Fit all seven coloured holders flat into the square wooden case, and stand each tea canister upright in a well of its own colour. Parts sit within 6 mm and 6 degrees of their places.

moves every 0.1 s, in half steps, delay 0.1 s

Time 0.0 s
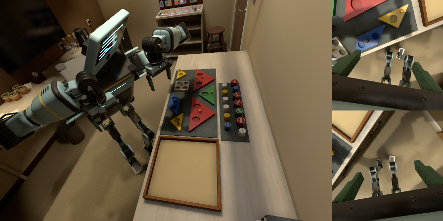C545 R415627366500600500427500432110e347588333 L470629426501600500426501433110e505593492

hold
B501499500
B503495499
B507489498
B510484497
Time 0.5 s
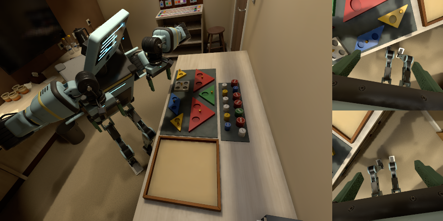C545 R414627365500600500427500432110e347588333 L470629425500600500426500433110e505593491

B513479496
B516475496
B518471495
B520469494
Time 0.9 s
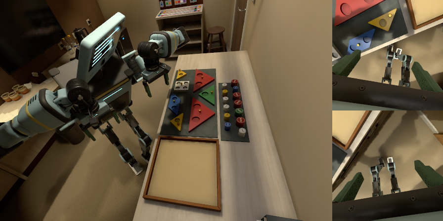C545 R410627353500600500426500433110e343588323 L466629413501600500425500434110e502593480

B521466494
B522465494
B523464494
B523464494
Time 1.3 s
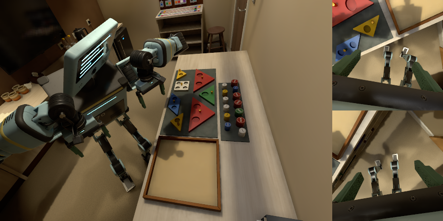C545 R403627335500600500425500434110e336588307 L460629393501600500424501435110e498593461

B522465494
B521466494
B520469494
B518472495
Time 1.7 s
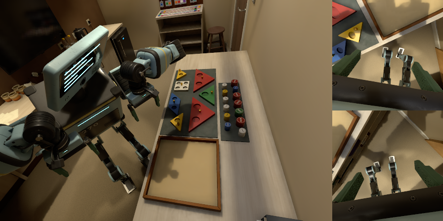C545 R396627316500600500423500436110e328588289 L454629374501600500423501437110e493593440

B515476496
B512480496
B510485497
B507490498
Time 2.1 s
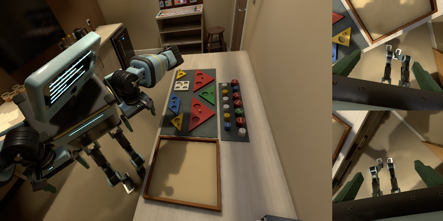C545 R391628304500600500423500437110e322588277 L450629361501600500422501438110e489593426

B503495499
hold
hold
hold
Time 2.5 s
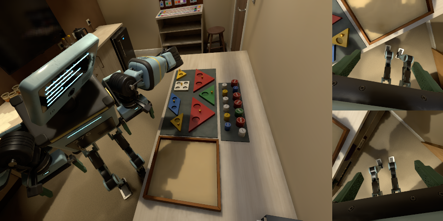C545 R390627302500600500422500437110e321588274 L449629359501600500422501438110e488593422

hold
hold
hold
L503500504500500500460
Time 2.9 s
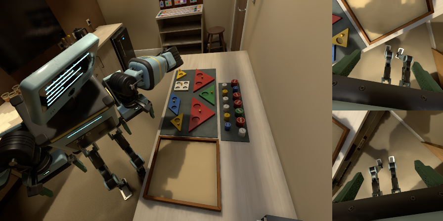C545 R390627302500600500422500437110e321588274 L449629359501600500422501438110e488593422

L518508512500500500460
L537516524500500500460
L552522538500498500500
L562524545
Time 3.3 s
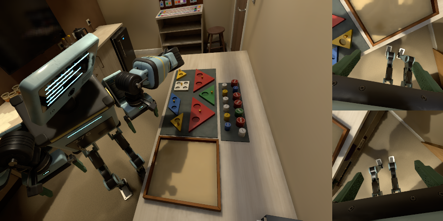C545 R390627302500600500422500437110e321588274 L455631363500600500422501438110e490596427

L566530550500498500460
L569534553500498500460
L571538554500498500461e497540578
L571540554
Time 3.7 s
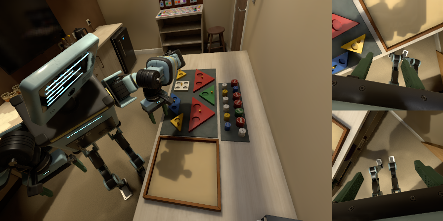C545 R390627302500600500422500437110e321588274 L469638374500600500423500436053e491606442

L570542556500498500500
L569546558
L569546558501498498500
L569546558
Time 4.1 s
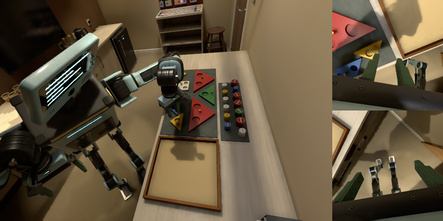C545 R390627302500600500422500437110e321588274 L485648386500600500424500435036e489615458

L568548560500498500500
L565548560500498500500
L565546560
L565546560501498498500
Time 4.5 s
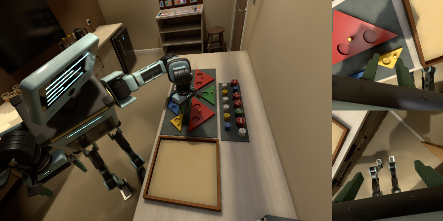C545 R390627302500600500422500437110e321588274 L499658400500600500425500434036e483623471

L562544558
L559542559500498500500
L553538554498496499500
L545534547e483514518
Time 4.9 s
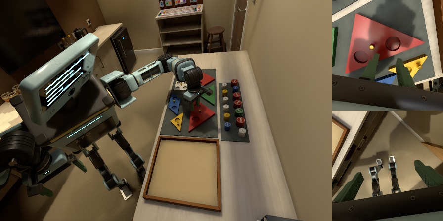C545 R390627302500600500422500437110e321588274 L513668413499600500426500433036e478627479

L536532538e489514512
L529528530
L516520516
L506516506
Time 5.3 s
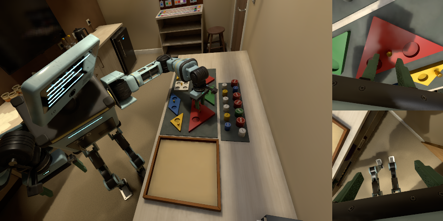C545 R390627302500600500422500437110e321589274 L520674420500600500426500433036e475630482

L500510500
hold
hold
hold
L498512492
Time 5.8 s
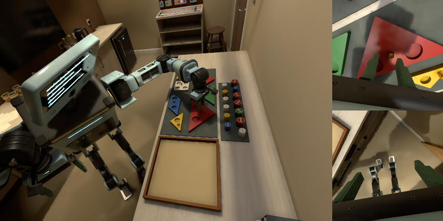C545 R390627302500600500422500437110e321589274 L520676421500600500426500433036e475630483

L496524486
L497528489
L499526497
L500520500
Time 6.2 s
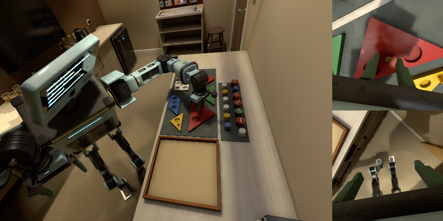C545 R390627302500600500422500437110e321589274 L520680419500600500426500433036e475630482

L500512500500498500464
L500508500
hold
L500502500
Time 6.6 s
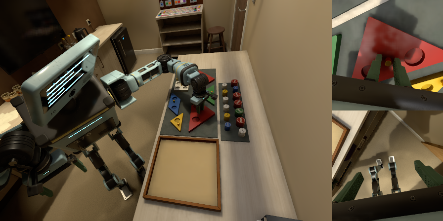C545 R390627302500600500422500437110e321589274 L520683419500600500427500432018e475630482

hold
hold
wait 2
L500484500
L500468500
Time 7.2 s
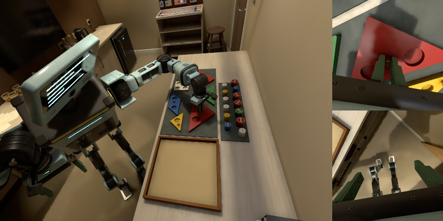C545 R390627302500600500422500437110e321589274 L519683419500600500427500432013e475630482

L501450498
L497438494500504500500
L486436472500518500500
L475444445500534500500
